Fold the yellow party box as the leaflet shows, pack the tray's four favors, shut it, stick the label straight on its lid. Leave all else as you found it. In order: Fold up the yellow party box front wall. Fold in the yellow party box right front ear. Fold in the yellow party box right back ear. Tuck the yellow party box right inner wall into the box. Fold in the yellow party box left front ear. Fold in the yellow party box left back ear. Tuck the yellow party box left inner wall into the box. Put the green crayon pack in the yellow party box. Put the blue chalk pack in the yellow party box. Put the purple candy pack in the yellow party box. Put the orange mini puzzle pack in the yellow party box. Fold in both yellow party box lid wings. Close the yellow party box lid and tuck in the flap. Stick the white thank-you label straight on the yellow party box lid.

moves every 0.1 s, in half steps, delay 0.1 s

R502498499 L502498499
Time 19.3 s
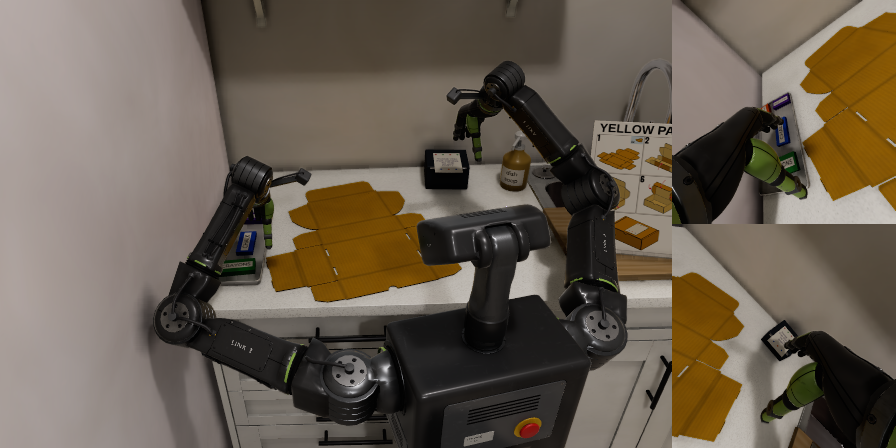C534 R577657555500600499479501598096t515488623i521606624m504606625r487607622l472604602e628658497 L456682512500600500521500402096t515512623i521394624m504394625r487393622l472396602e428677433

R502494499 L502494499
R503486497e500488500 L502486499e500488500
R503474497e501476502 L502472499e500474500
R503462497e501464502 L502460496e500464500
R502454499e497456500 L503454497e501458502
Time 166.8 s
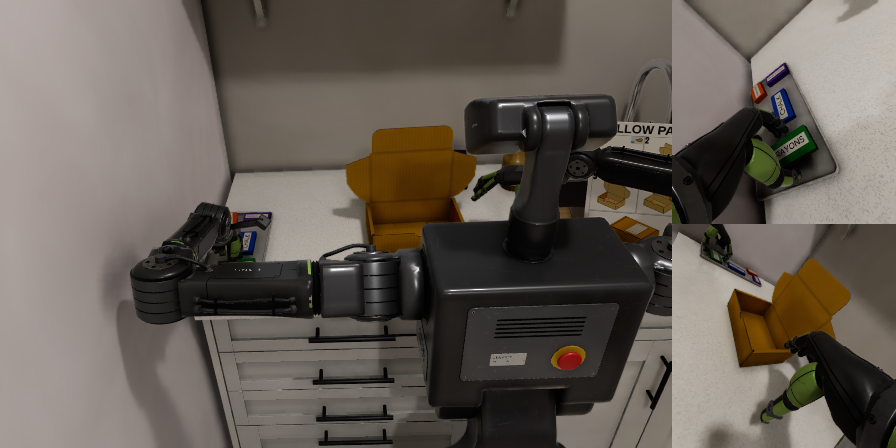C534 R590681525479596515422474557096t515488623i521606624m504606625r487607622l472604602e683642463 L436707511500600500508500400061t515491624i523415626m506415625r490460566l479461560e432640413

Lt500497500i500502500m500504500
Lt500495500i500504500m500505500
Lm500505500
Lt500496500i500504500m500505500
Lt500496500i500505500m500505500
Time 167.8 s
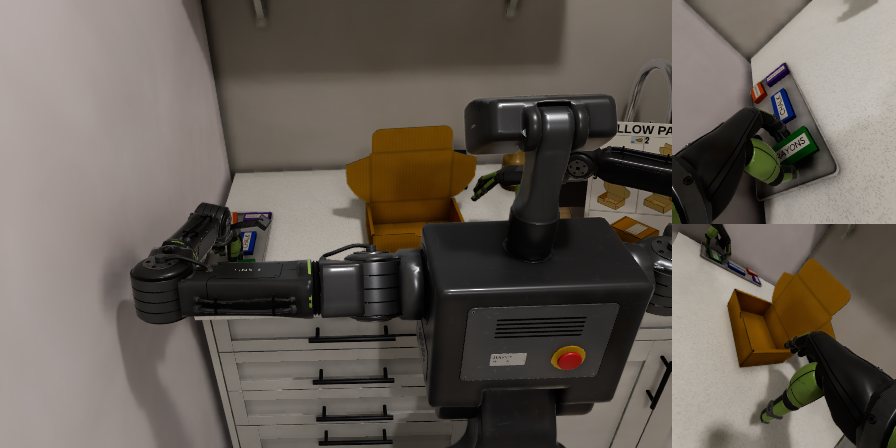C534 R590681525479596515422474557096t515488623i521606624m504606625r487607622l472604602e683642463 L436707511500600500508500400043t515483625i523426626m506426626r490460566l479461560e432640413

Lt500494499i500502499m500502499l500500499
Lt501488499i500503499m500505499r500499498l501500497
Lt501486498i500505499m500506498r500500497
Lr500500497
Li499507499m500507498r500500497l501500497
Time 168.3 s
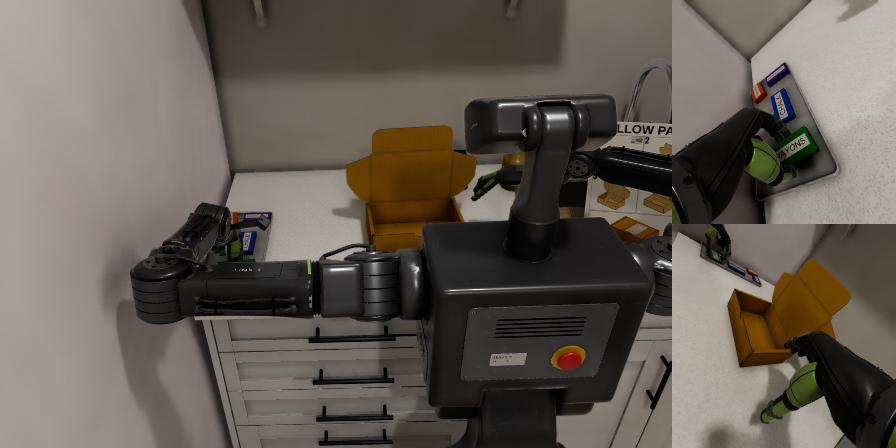C534 R590681525479596515422474557096t515488623i521606624m504606625r487607622l472604602e683642463 L436707511500600500508500400041t515482624i524426626m506427625r490460563l479461557e432640413

Lt501488498r500500497
hold
Lr500500497l500500498
L503478497
L509454498r500499497l500500498
L527434501500502500500
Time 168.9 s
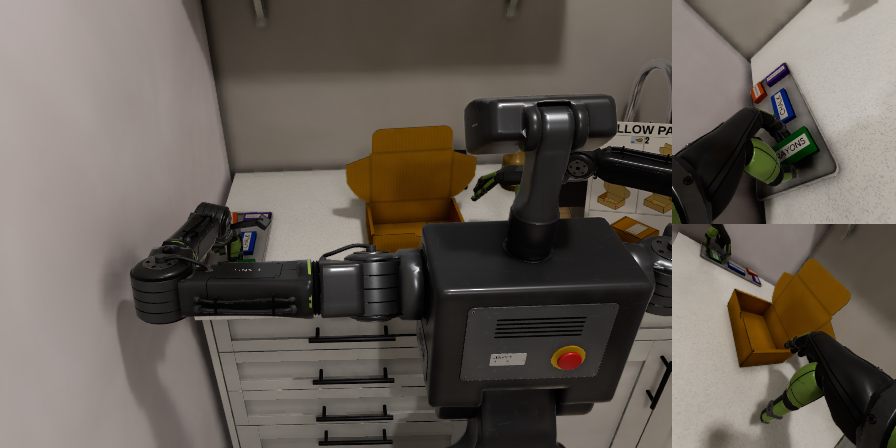C534 R590681525479596515422474557096t515488623i521606624m504606625r487607622l472604602e683642463 L436706511500600500508500400041t515482624i524427626m506427625r490460559l479461554e432640413

L548426504500506500500
L571440513500512500500r499499499l500499499
L592464521500520500500
L602478526500526500500
L604480527500526500500r500499499l500499499
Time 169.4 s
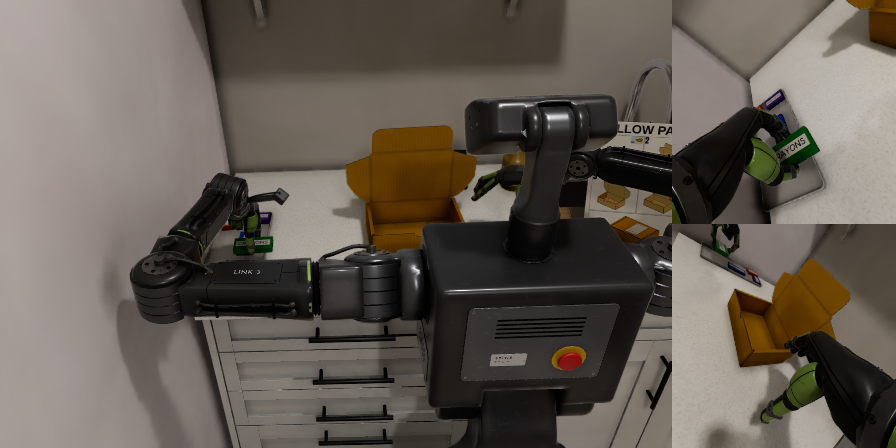C534 R590681525479596515422474557096t515488623i521606624m504606625r487607622l472604602e683642463 L450691514500600500499500400041t515482624i524427626m506427625r490459557l479460552e432641416

L606480525500526500500
L606480525500526500500e509522566
L603480525500526500500e514518572
L603478525500524500500
L606482525500524500500
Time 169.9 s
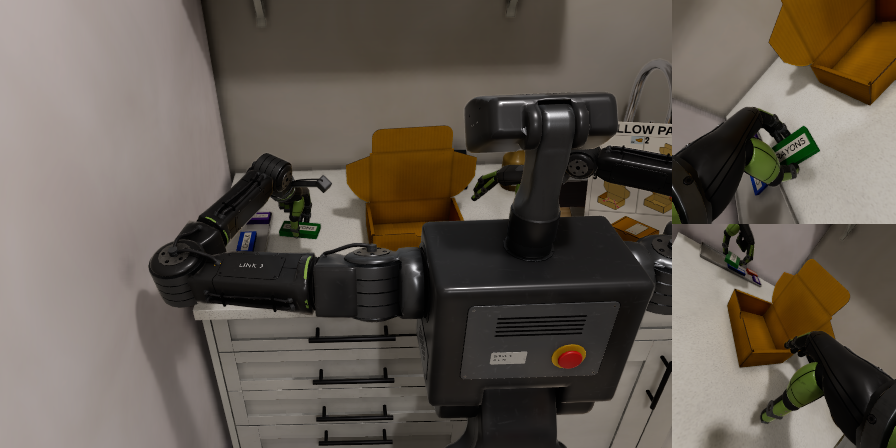C534 R590681525479596515422474557096t515488623i521606624m504606625r487607622l472604602e683641463 L478686521500600500475500403041t515482624i524427626m506427625r490458556l478459551e434647432

L606482525502522499500
L605488524502516499500
L606492522502510499500
L605494521500506500500e548506580
L606496522500506500500
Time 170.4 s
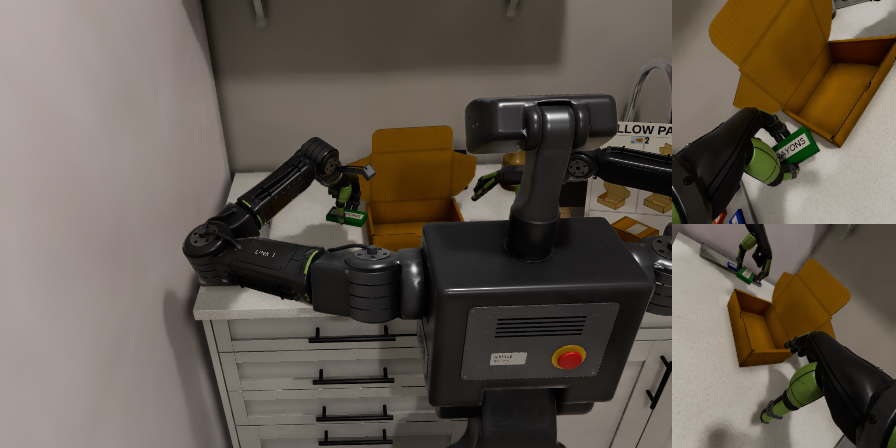C534 R590681525479596515422474557096t515488623i521606624m504606625r487607622l472604602e683642463 L506683528500600500459500409041t515482624i524427626m506427625r490458556l478459551e443653453

L605498524
L605502524502504499500
L606504522
L605504524500502500500
L603502525500502500500
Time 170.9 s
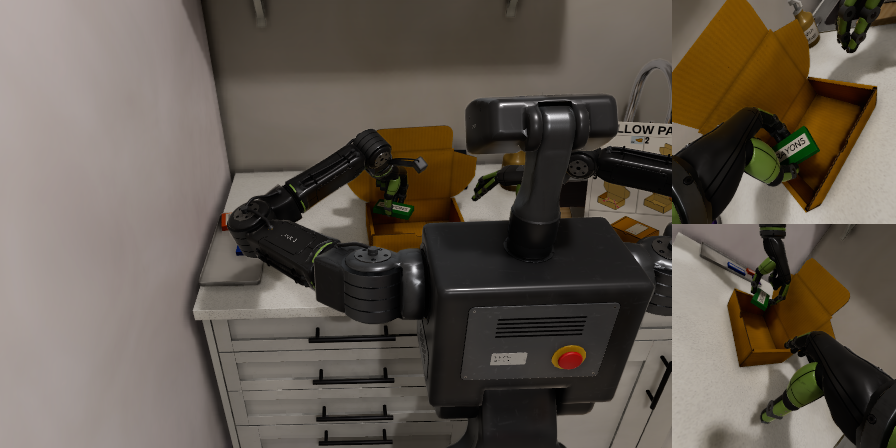C534 R591681525479596515422474557096t515488623i521606624m504606625r487607622l472604602e683642463 L534684534500600500455500410041t515482624i524427626m506427625r490458556l478459551e460655474

L600502522
L569502512502502499500t502487498r500499499l500499500e553498531
L527500503
hold
hold
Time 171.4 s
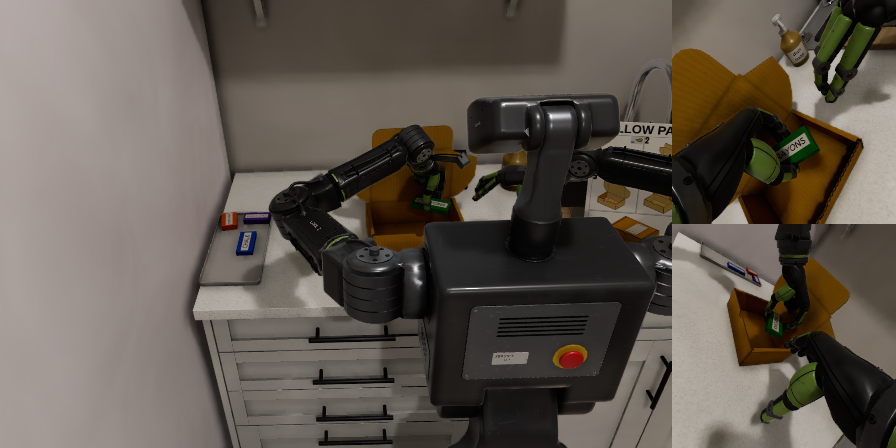C534 R591681525478596515422474557096t515488623i521606624m504606625r487607622l472604602e683642463 L555685539500600500454500411041t516482624i524427626m506427625r490457556l478458551e476655484

hold
hold
hold
L497498500
L496498498
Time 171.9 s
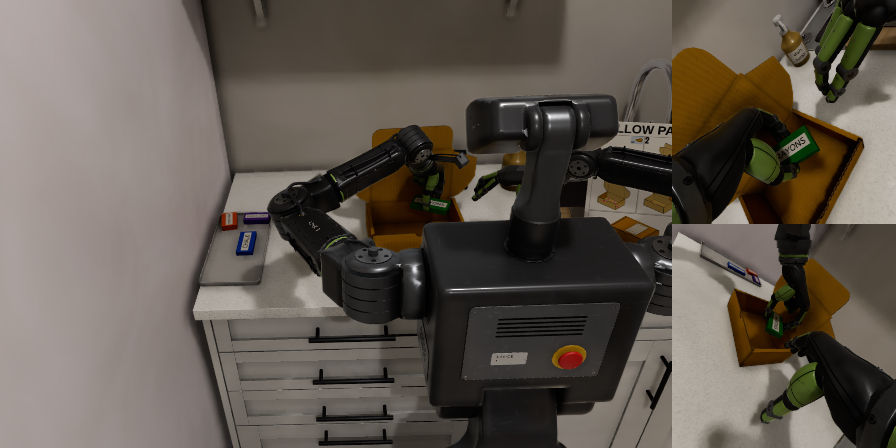C534 R591681525479596515422474557096t515488623i521606624m504606625r487607622l472604602e683642463 L554685539500600500454500411041t516482624i524427626m506427625r490457556l478458551e475655484

hold
hold
hold
L500536497
L500572497
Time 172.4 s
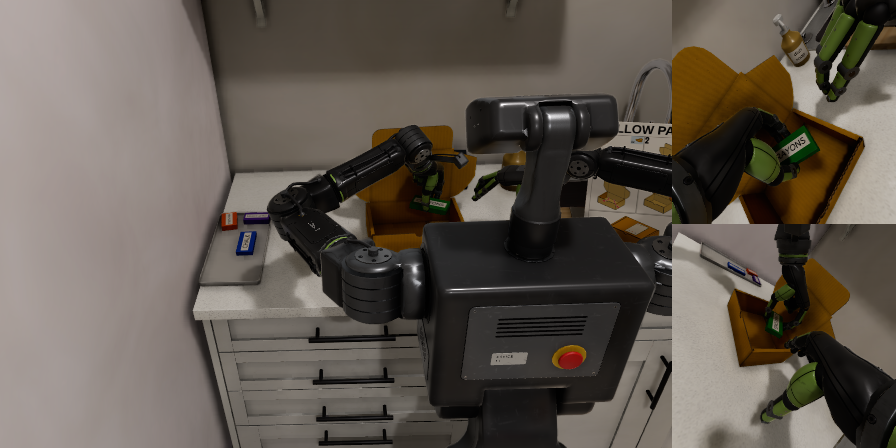C534 R591681525479596515422474557096t515488623i521606624m504606625r487607622l472604602e683642463 L554685539500600500454500411041t516482624i524427626m506427625r490457556l478458551e475655484

L500590494
L500580494
L499560496
L497538497t500491499i500505499m500505499
L499516498t500497500i500502500m500502500
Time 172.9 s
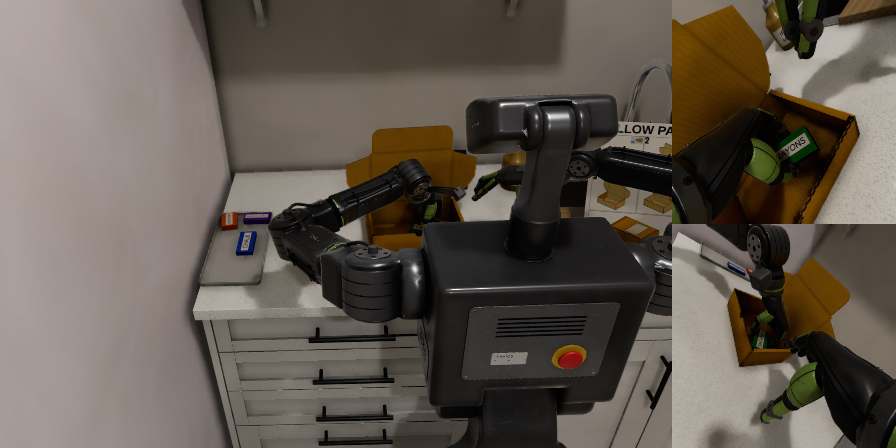C534 R591681525479596515422474557096t515488623i521606624m504606625r487607622l472604602e683642463 L554705539500600500454500411041t516482624i524427626m506427625r490457556l478458551e475665481

Lt500501500i500499500m500499500
Lt500503500i500496500m500497500
Lt500504500i500495500m500495500
hold
Lt500501500i500497500m500496500r500501502l500501501
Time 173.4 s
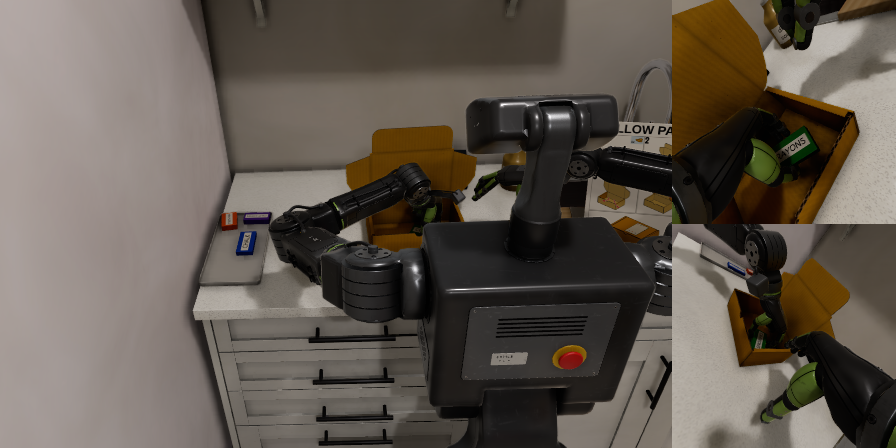C534 R591681525479596515422474557096t515488623i521606624m504606625r487607622l472604602e683642463 L554707539500600500454500411048t516486625i524423626m506423626r490457556l478458551e475667481

Lr500502504l501502503
L500492497t499499500r500502507l501502506
L500462497l500500504e498476507
L499428498l500501503
L499414498r500500502l500500502
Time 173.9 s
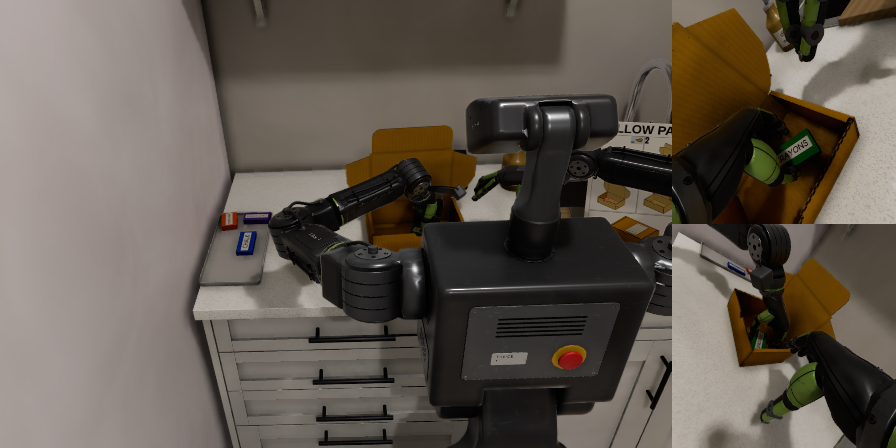C534 R591681525479596515422474557096t515488623i521606624m504606625r487607622l472604602e683642463 L554702539500600500454500411051t515486625i524421626m506421626r490459562l478460556e475665481

L493416492t500505500i500494500m500494500r500500502
L462432477t500517500i500482500m500482500r500500502l501500502
L423454466t500524499i500476499m500475500r500500502
L396478465500498500500t500520498
L389492471498496501500t500511498l500500501
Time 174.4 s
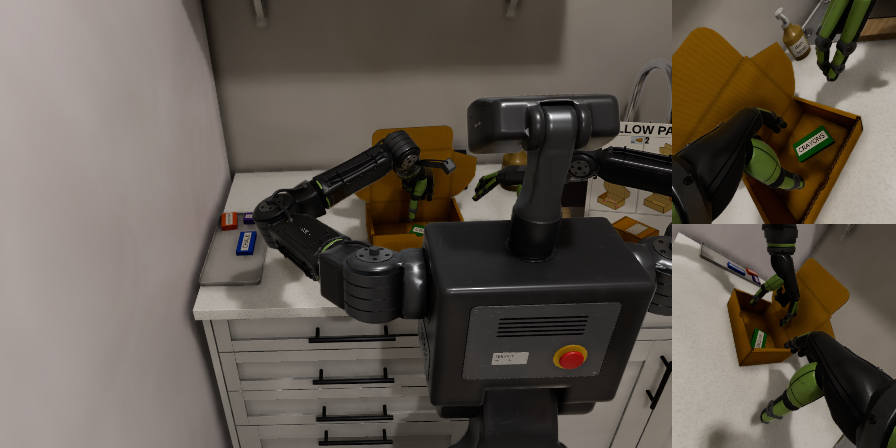C534 R591681525478596515422474557096t515488623i521606624m504606625r487607622l472604602e683642463 L541685534500600501455500411096t515508624i524397625m507397626r490459565l479461559e463656476

L390498479498496501500i500497499e426490435
L391498480500496500500e428486428
L390498479500496500500
L390498476500494500500
L390498473500494500500
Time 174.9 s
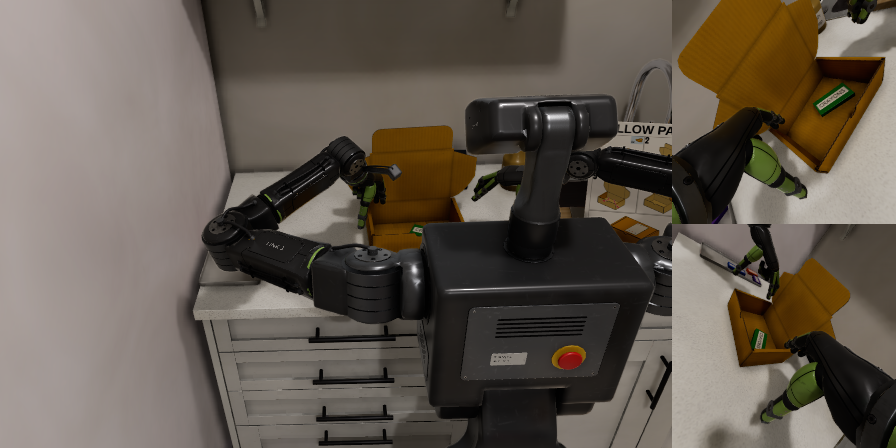C534 R591681525479596515422474557096t515488623i521606624m504606625r487607622l472604602e683642463 L514685529500600500458500409096t515512623i524394624m507395626r490459566l479461559e448654461

L391498475498492501500
L393502489498488501500
L392506503500482500500
L391510511500480500500
L394510514500480500500
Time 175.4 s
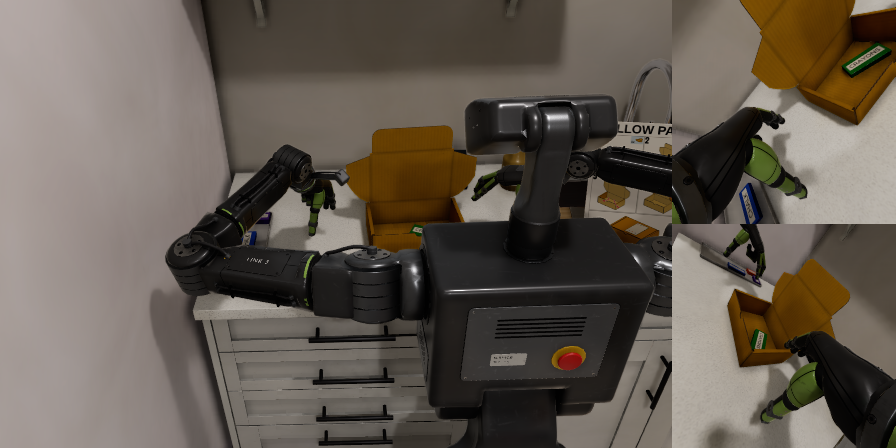C534 R590681525479596515422474557096t515488623i521606624m504606625r487607622l472604602e683642463 L485686527500600500469500405096t515512623i524394624m507395626r490459566l479461559e437651441

L394512517500478500500
L392512519500478500500
L392512516501478502500
L394510514500478503500
L392510516500478500500
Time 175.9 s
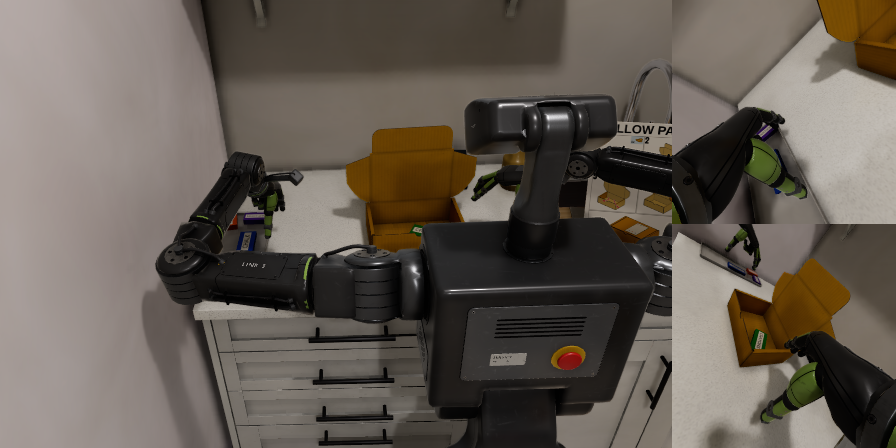C534 R590681525479596515422474557096t515488623i521606624m504606625r487607622l472604602e683642463 L455690532500600500488500401096t515512623i524394624m507395626r490459566l479461559e434650434

L401510516500480500500e502498509
L440506509501486502500
L481498503
hold
hold
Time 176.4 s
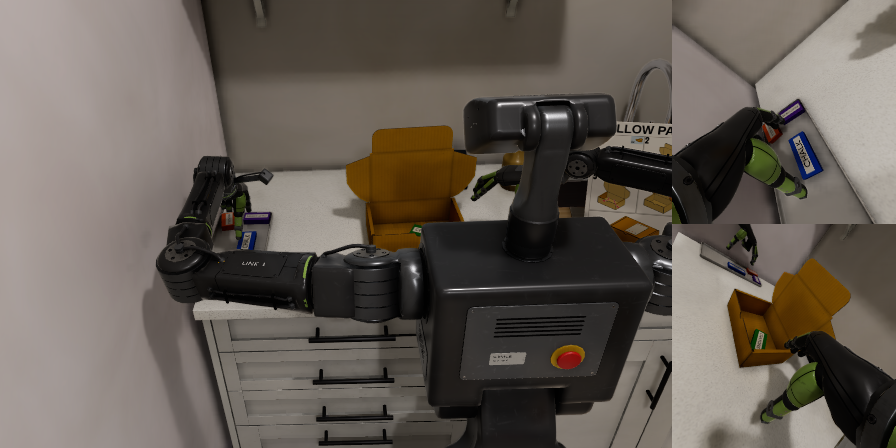C534 R590681525479596515422474557096t515488623i521606624m504606625r487607622l472604602e683642463 L438692535500600500501500400096t515512623i524394624m507395626r490459566l479461559e435649435

hold
hold
L503498497
L506496498
hold
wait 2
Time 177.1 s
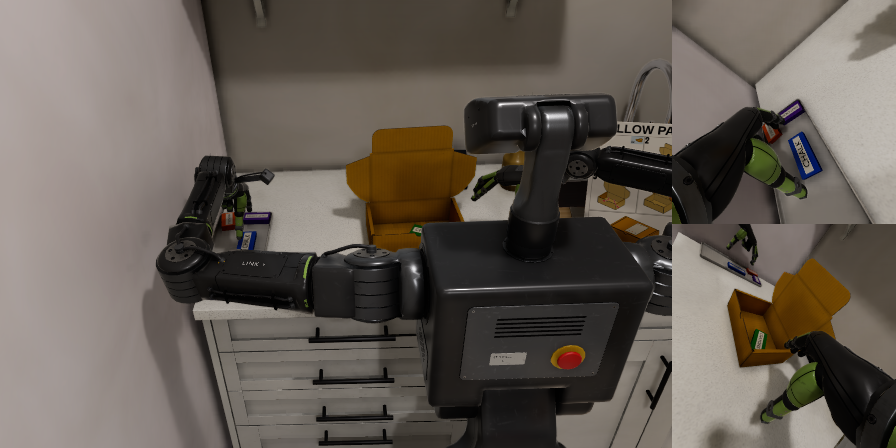C534 R590681525479596515422474557096t515488623i521606624m504606625r487607622l472604602e683642463 L439692535500600500501500400096t515512623i524394624m507395626r490459566l479461559e434649435

hold
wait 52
L501528502m500499500
L500556503
L500558503
L500542500
